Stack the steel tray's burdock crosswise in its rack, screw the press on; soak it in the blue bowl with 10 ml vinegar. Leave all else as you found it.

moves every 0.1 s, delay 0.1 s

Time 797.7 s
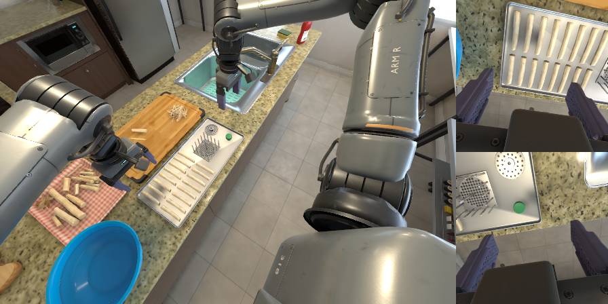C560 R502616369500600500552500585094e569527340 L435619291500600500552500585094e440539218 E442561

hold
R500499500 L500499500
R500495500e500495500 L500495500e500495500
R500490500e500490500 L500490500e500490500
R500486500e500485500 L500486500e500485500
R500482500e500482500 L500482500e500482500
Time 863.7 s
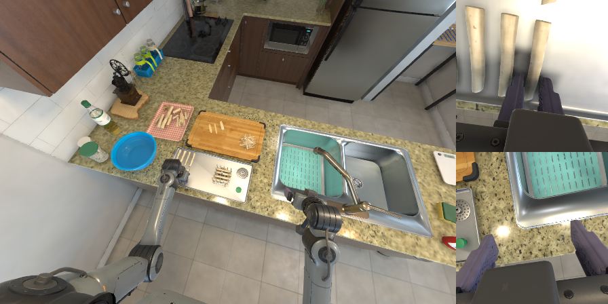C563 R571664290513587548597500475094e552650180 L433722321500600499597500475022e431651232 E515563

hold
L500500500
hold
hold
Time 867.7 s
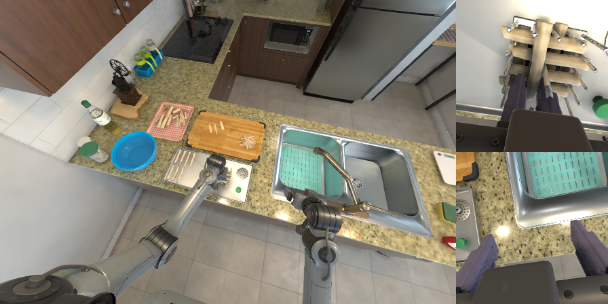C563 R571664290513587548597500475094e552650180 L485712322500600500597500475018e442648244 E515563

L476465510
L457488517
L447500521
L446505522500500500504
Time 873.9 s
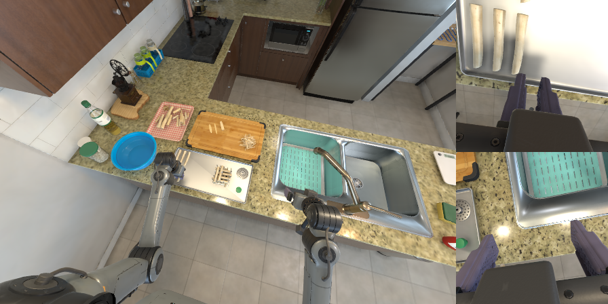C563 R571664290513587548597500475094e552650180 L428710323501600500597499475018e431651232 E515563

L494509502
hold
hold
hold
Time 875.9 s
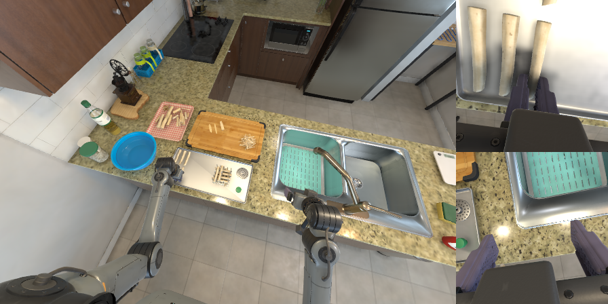C563 R571664290513587548597500475094e552650180 L425722323500600500597500475013e430650234 E515563

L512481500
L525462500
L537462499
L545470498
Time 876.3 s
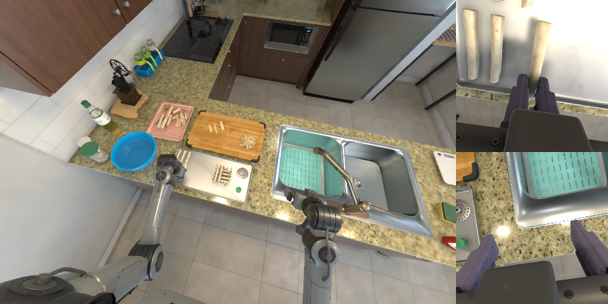C563 R571664290513587548597500475094e552650180 L433711323500600500597500475013e431651233 E515563

L550474498
L550474499
L550477498
L552481498
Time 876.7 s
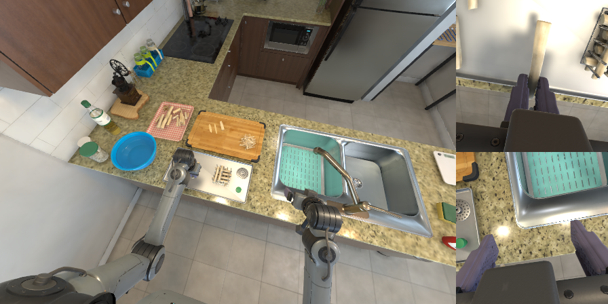C563 R571664290513587548597500474094e552650180 L455699322500600500597500475013e432650234 E515563

L554489499
L556498499
L556504498
L552505498
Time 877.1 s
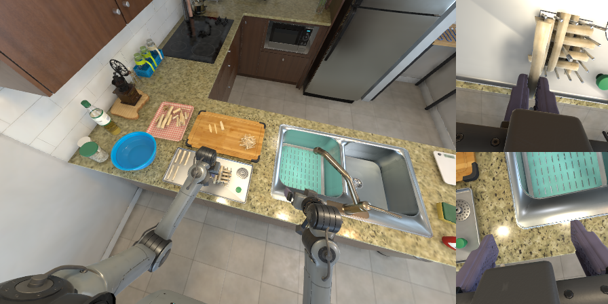C563 R571664290513587548597500474094e552650180 L479696322500600500597500475013e436649241 E515563

L531503499
L510501500
hold
hold
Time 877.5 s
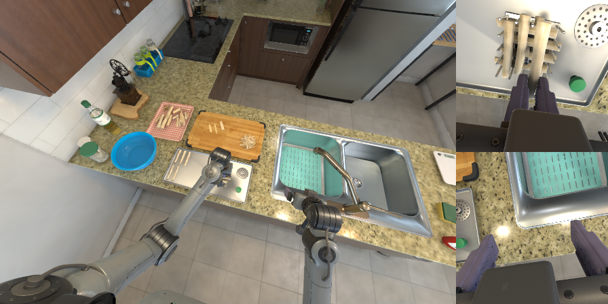C563 R571664290513587548597500475094e552650180 L490697321500600500597500475013e442648245 E515563

L499502500
L499507499
L499517499
L500526500
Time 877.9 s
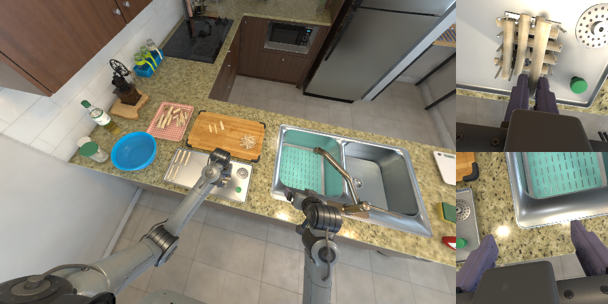C563 R571664290513587548597500475094e552650180 L490699321500600500597500475013e442648245 E515563

L501529500
L501527500500500500505
L500516500
L500505500
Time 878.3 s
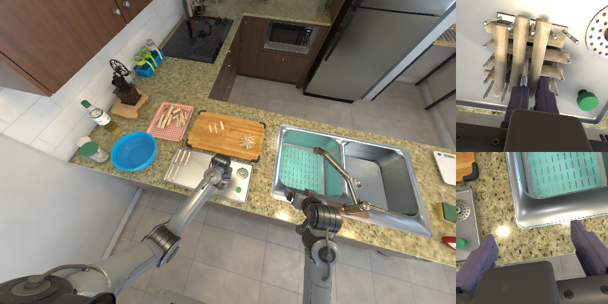C563 R571664290513587548597500474094e552650180 L490711321500600499597500475013e443648244 E515563

hold
hold
hold
L499474500
L495451501
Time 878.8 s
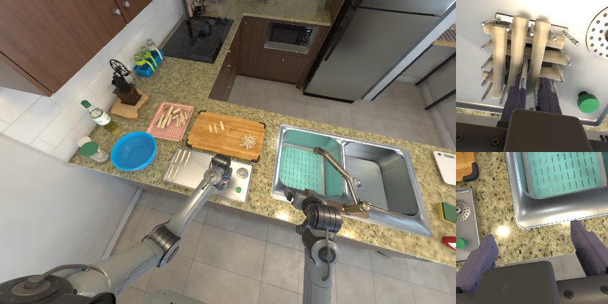C563 R571664290513587548597500475094e552650180 L490710321500600500597500475018e444648244 E515563

L476462510
L454486517
L443500520
L442504521
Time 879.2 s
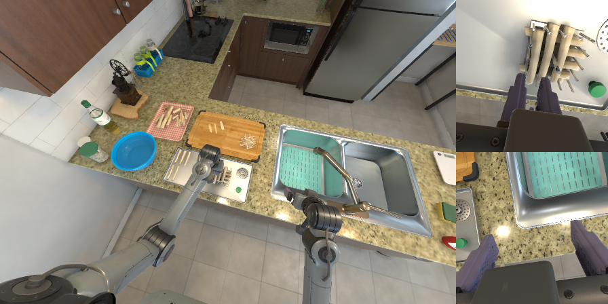C563 R571664290513587548597500475094e552650180 L477697326501600500597499475018e439648244 E515563

L442506521
L441506521
L442507521
L444511521501500501504
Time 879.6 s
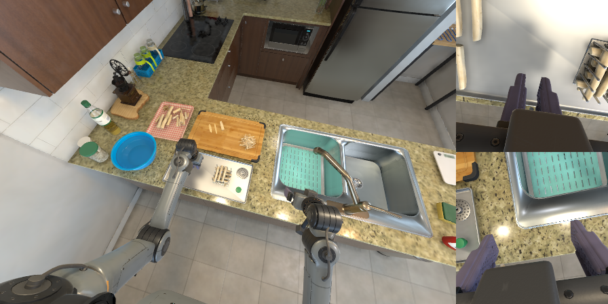C563 R571664290513587548597500475094e552650180 L451700336501600500597499475018e435648246 E515563

L452525518
L464536513500500500500
L482526506
L495509503
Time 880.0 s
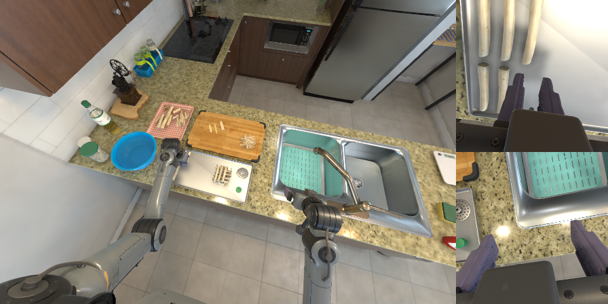C563 R571664290513587548597500475094e552650180 L432712342501600499597499475022e431646252 E515563

L500501501
hold
hold
hold
L499515500
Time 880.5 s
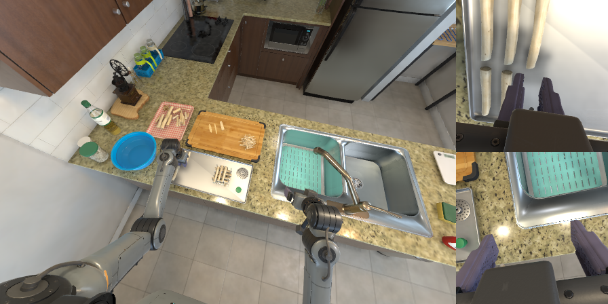C563 R571664290513587548597500475094e552650180 L431712343500600500597500475022e431646253 E515563

L497529500
L498524500
L500512501
hold
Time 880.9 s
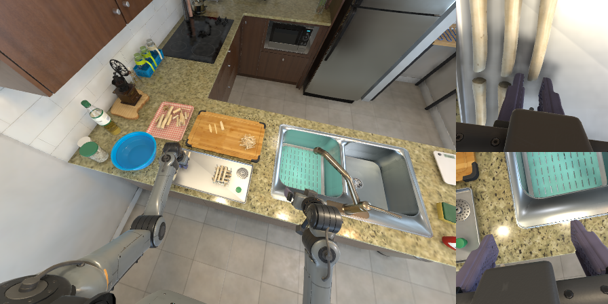C563 R571664290513587548597500474094e552650180 L431721343500600500597500475022e430645255 E515563

hold
L500500500500500500489
hold
hold
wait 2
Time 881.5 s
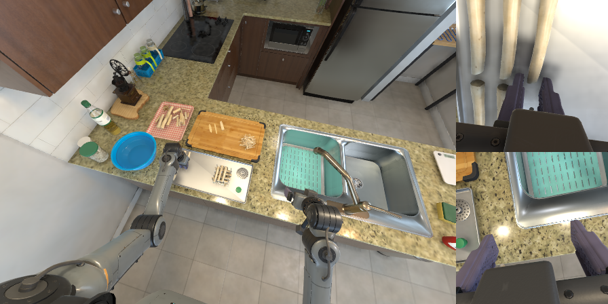C563 R571664290513587548597500475094e552650180 L431722343500600500597500475022e430645255 E515563

hold
hold
hold
L511480494
L524462487
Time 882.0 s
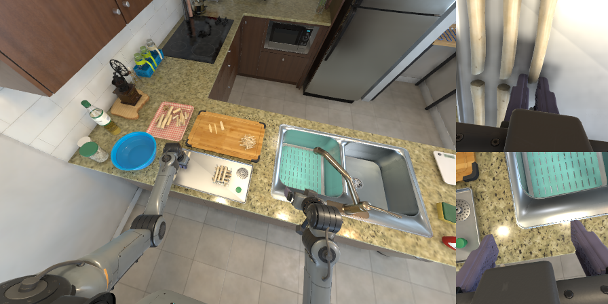C563 R571664290513587548597500475094e552650180 L431722343500600500597500475013e430645255 E515563

L537465480
L544472476
L549475474
L549476474
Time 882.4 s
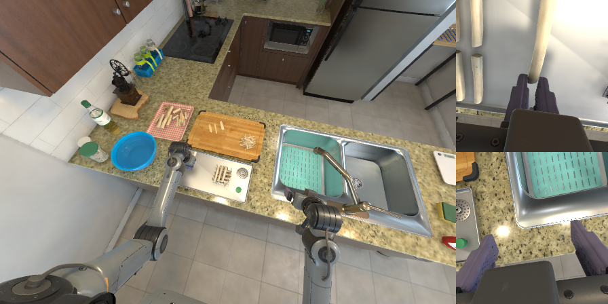C563 R571664290513587548597500475094e552650180 L446707335500600500597500475013e433648245 E515563

L549479474
L549483474
L551490473
L552496472500500500500
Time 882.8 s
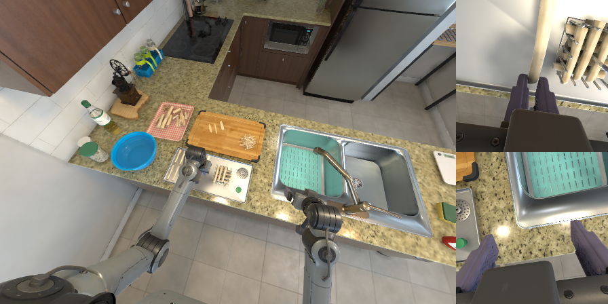C563 R571664290513587548597500474094e552650180 L467698324500600500597500475013e435650239 E515563

L552501472
L549503474
L530502485
L509500496
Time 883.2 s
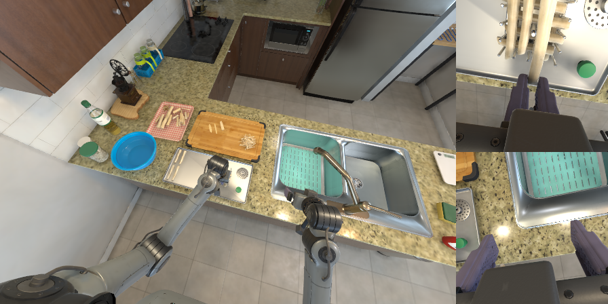C563 R571664290513587548597500474094e552650180 L490698311500600500597500475013e437650238 E515563

hold
hold
L501502500
L501507500500499500500
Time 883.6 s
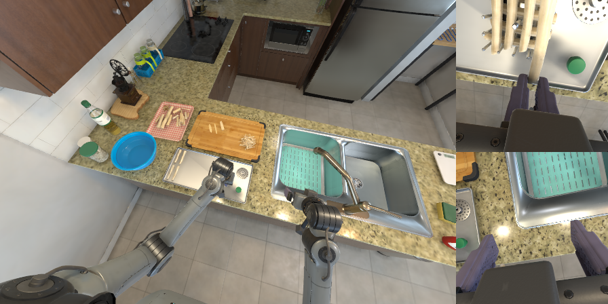C563 R571664290513587548597500475094e552650180 L493698310500600500597500475013e438649238 E515563

L501517500
L500528500
L500532500
L500530500500500500505
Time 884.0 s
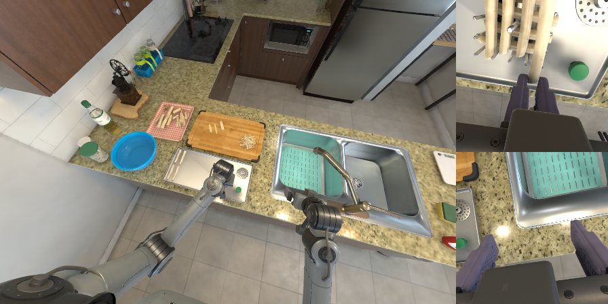C563 R571664290513587548597500474094e552650180 L493705310500600500597500476013e439649238 E515563

L500518500
hold
hold
hold
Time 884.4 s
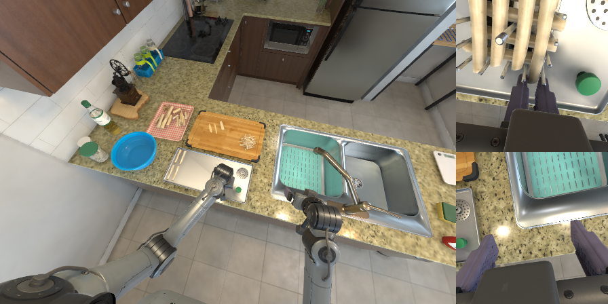C563 R571664290513587548597500475094e552650180 L493713310500600500597500476018e440649238 E515563

hold
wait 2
L496476495
L488456492
L469469500
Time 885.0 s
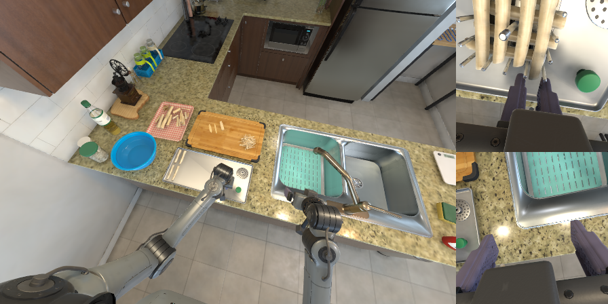C563 R571664290513587548597500475094e552650180 L492709309500600500597500476018e439650237 E515563

L451491509
L442499513
L442500514
L442501514500501500500
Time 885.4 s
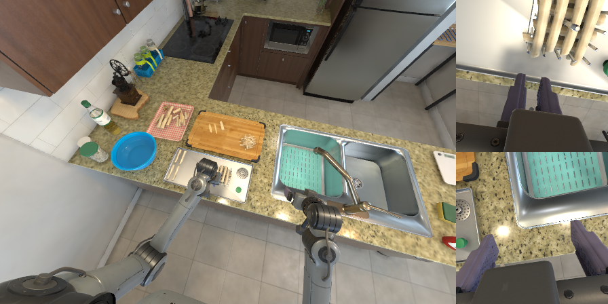C563 R571664290513587548597500475094e552650180 L473701312500600500597500476018e432651232 E515563

L442501514
L442501514
L443501515
L444503514
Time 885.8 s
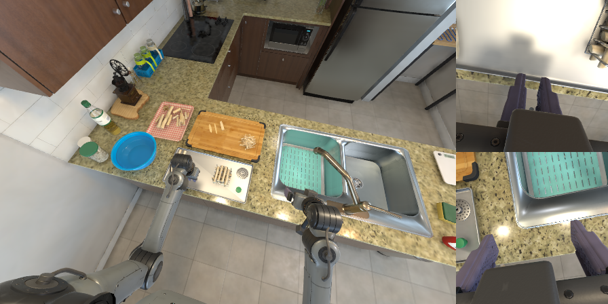C563 R571664290513587548597500475094e552650180 L447701318501600500597499475018e431651229 E515563

L445507514500500501504
L452522512
L463533509
L480524504
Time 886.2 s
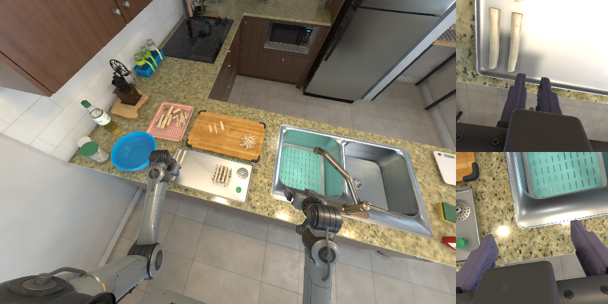C563 R571664290513587548597500475094e552650180 L424706324500600499597500475018e430650234 E515563

L494508502501500500500
hold
L501500499
hold
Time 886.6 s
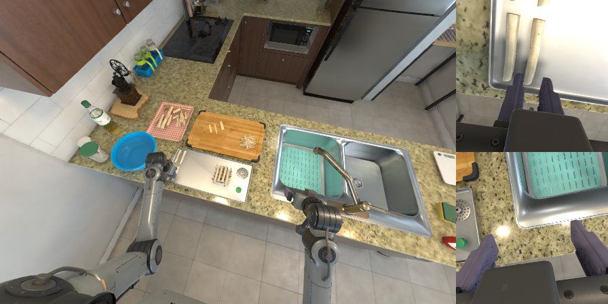C563 R571664290513587548597500475094e552650180 L418713325501600500597499475022e429650236 E515563

hold
hold
L499515500
L497529501
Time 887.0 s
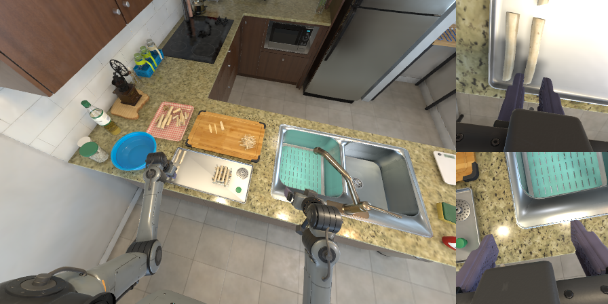C563 R571664290513587548597500475094e552650180 L418713325500600500597500475022e429650235 E515563

L498524500
L499512500
hold
hold
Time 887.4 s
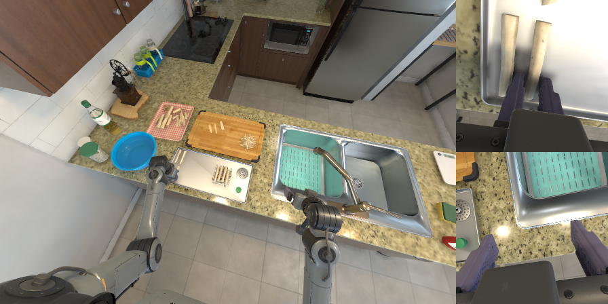C563 R571664290513587548597500475094e552650180 L418722325500600500597500475022e429650237 E515563

L500500500500499500489
hold
L501500500500500500500
hold
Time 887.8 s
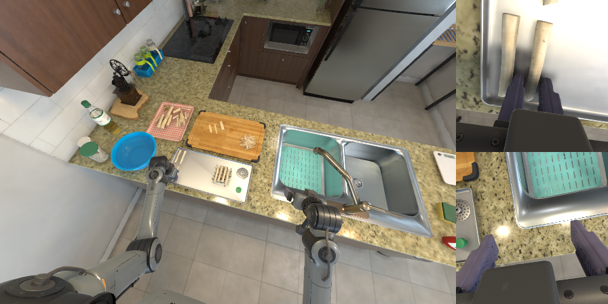C563 R571664290513587548597500475094e552650180 L418722325500600500597500475022e429650237 E515563

hold
hold
hold
hold
L513480501500506500500
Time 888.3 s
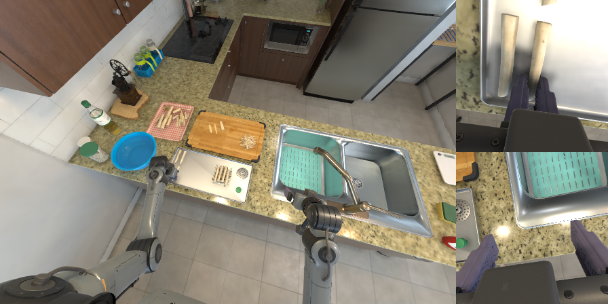C563 R571664290513587548597500475094e552650180 L418722325500600500597500475013e429650237 E515563

L528461503500513500500
L542462504500519500500
L551470504500523500500
L556474505500525500500
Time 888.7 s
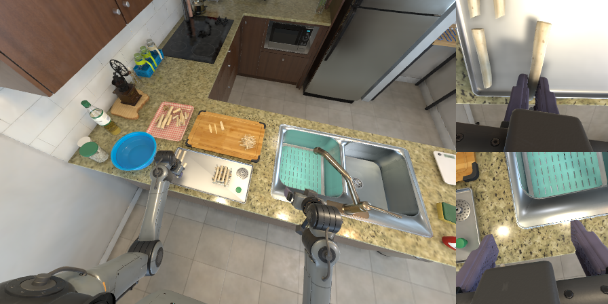C563 R571664290513587548597500474094e552650180 L432708327500600500589500454013e430650236 E515563

L556475505499525500500
L555479505499528500500
L555484505500534499500
L553492504500542499500
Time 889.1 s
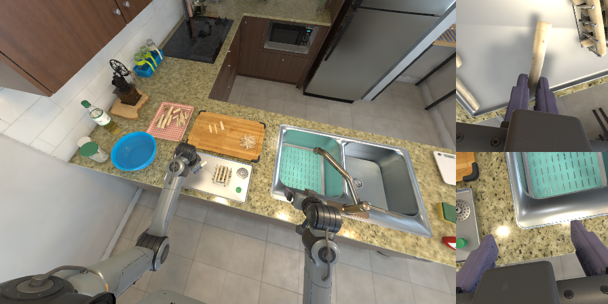C563 R571664290513587548597500474094e552650180 L457698329500600500562500422013e435649240 E515563

L552498504500548500500
L551501505500551500500
L547502505500549499500
L529502502500530499500
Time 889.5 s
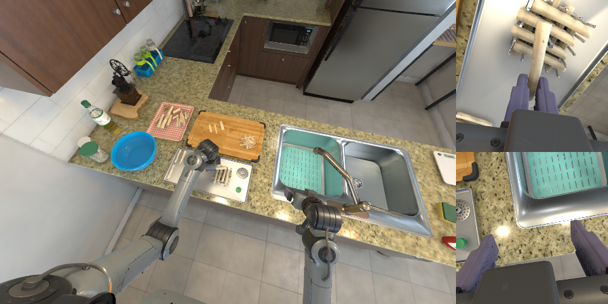C563 R571664290513587548597500474094e552650180 L480697331500600500493500400013e442647248 E515563

L509501500
L500500499500501500500
hold
L500500500
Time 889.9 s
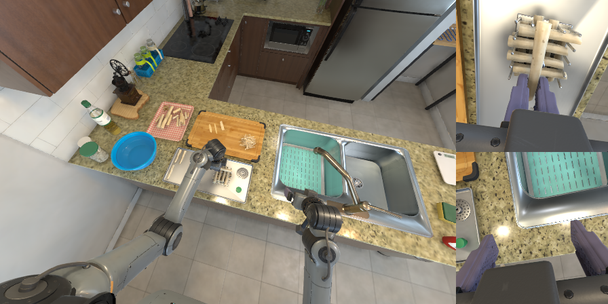C563 R571664290513587548597500475094e552650180 L484697331500600500475500403013e445645252 E515563

L499503500
L499506500500501499500
L500514500
L500521500
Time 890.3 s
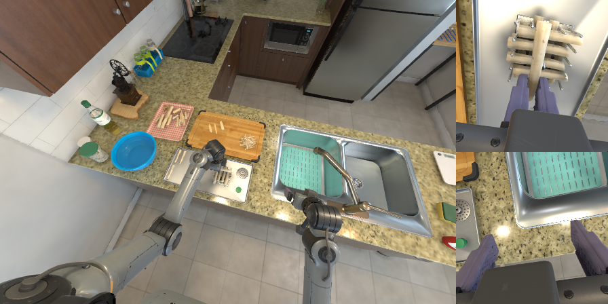C563 R571664290513587548597500475094e552650180 L484700331501600500474500403013e445645252 E515563

L500524501
L500522501500500500505
L500513501
hold
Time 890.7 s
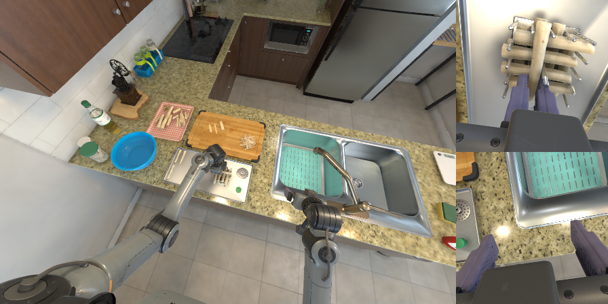C563 R571664290513587548597500474094e552650180 L484709331500600500474500403013e442645254 E515563

hold
hold
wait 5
L501500500
hold
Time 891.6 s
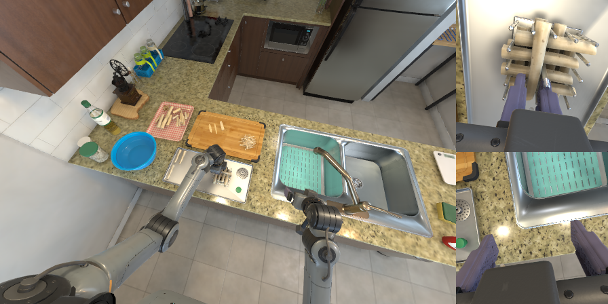C563 R571664290513587548597500475094e552650180 L484710331501600500474500403018e442645254 E515563

hold
hold
L500486500
L495475501500499500500
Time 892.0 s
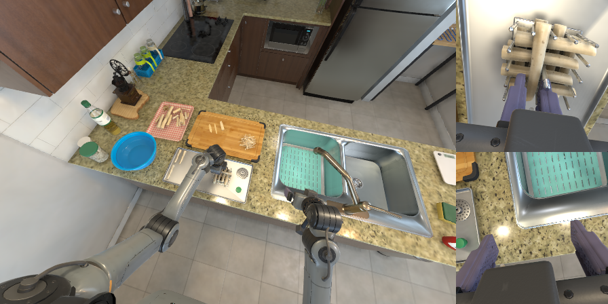C563 R571664290513587548597500475094e552650180 L485709331500600500474500403018e442645254 E515563

L475485506500494500500
L453502510500487501504
L443509512500477501500
L444510512500467500500
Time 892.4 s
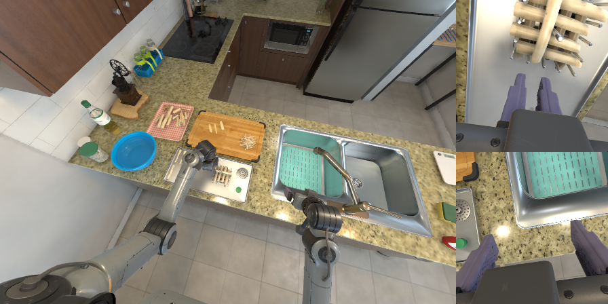C563 R571664290513587548597500475094e552650180 L471705334500600500489500401018e440646252 E515563

L446509512500458500500
L447509512500452500500
L447509512500450500500
L447509512500449501500
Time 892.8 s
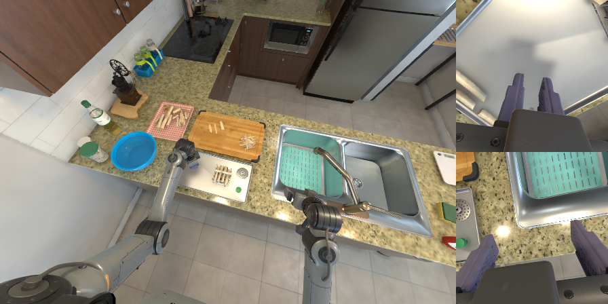C563 R571664290513587548597500475094e552650180 L447709340501600500553500415022e434647251 E515563

L447508512500449501500
L451507511500453500500
L470505507500471500500
L491502503
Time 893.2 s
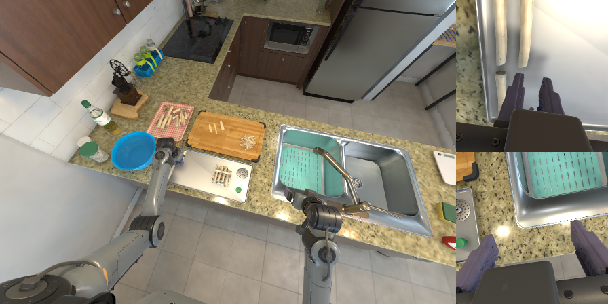C563 R571664290513587548597500475094e552650180 L424712345501600500596499472022e430646254 E515563

hold
L501500499500501501500
hold
hold
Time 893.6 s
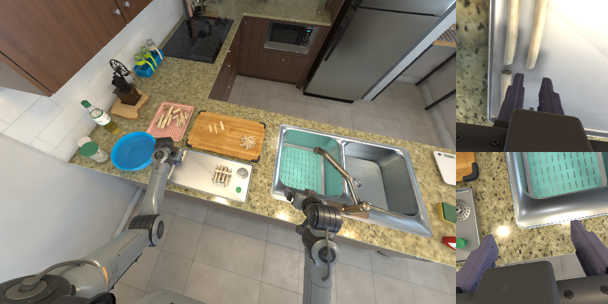C563 R571664290513587548597500475094e552650180 L424712345500600500597500474022e429645255 E515563

L499515500500500500500e504498504
L498528501
L499524500
L499512501
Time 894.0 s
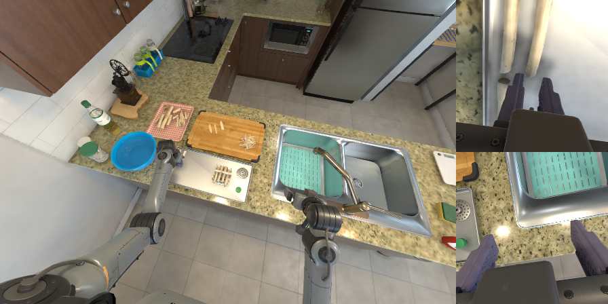C563 R571664290513587548597500474094e552650180 L424720345500600499597500475022e430645257 E515563

hold
L500501500
L500500499500500500489
hold
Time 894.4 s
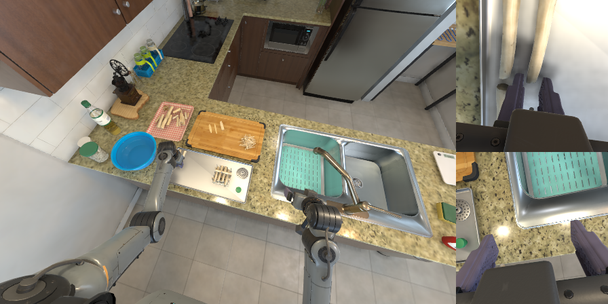C563 R571664290513587548597500475094e552650180 L423722345500600500597500475022e430644258 E515563

hold
hold
hold
hold
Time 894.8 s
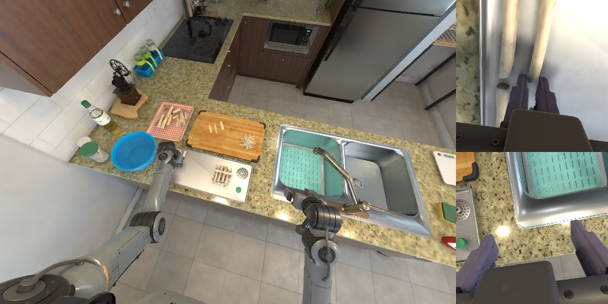C563 R571664290513587548597500475094e552650180 L423722345500600500597500475013e430644258 E515563

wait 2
L510478499500508500500
L522457498500518500500
L533454497500528500500
L542460495500536500500
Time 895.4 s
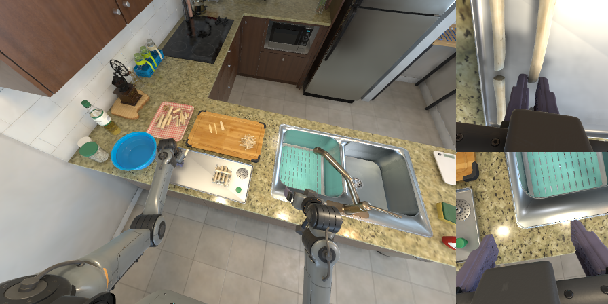C563 R571664290513587548597500475094e552650180 L428713344500600500593500462013e430646255 E515563

L549470494500541500500
L553480494500545500500
L555493493499548499500
L557504493499549499500
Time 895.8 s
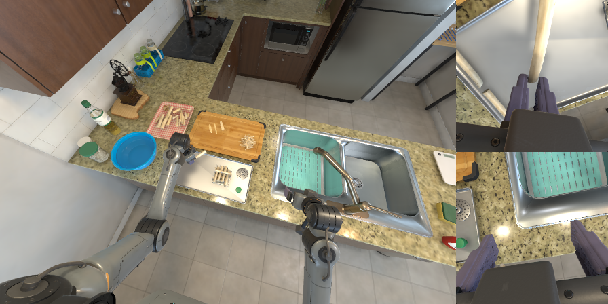C563 R571664290513587548597500474094e552650180 L449699342500600501554501416013e435646252 E515563

L558510493500549500500
L554510494500546500500
L533506496500528499500
L510501499500509499500
